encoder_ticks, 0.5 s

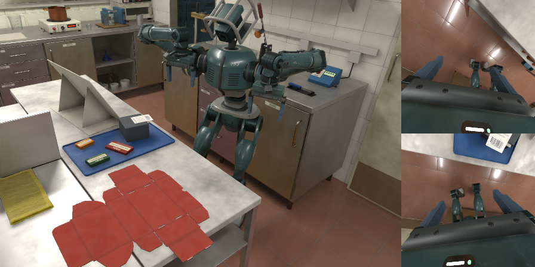R joints 127 28 -97 95 -57 98 -113, 406 -91 253, 0 0 -100, 0 -100 0, 110. L joints 135 48 -123 80 117 -98 26, 488 334 229, 0 0 -100, 0 -100 0, 110. Torso joints 343. Base. Camera 1571 585 751, -78 -38 -50, -45 89 3
3492,2365,949,3126,1404,3166,767,110,3581,2592,653,2961,3384,935,2343,110,343,0,0,2048

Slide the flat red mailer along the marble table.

3493,2366,949,3126,1405,3166,767,110,3582,2592,653,2962,3384,935,2343,110,343,38,52,2012
